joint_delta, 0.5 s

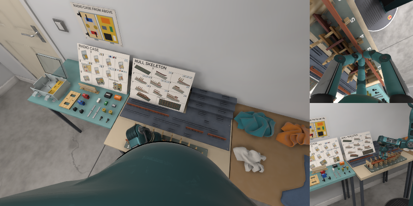R joints -30 -9 107 -39 -105 -89, 308 62 900, -4 1 -100, -34 94 3, 2, tips 0 -7 151, 12 7 152, -5 3 151. Torso joints 835. Base. Camera 98 11 1716, 52 9 -85, 16 -99 0

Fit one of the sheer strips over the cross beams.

R501498464505530524498t500510494i483490490m515491489 B500500500
